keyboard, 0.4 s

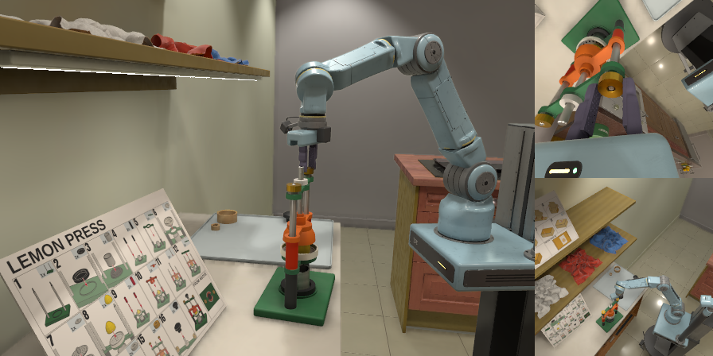R 108 191 1008, 0 100 0, 61 0 79, 29. Base. Camera 495, 0 22 98, 100 -1 0

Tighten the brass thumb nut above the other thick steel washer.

> d4 f1 s7 e32 x6
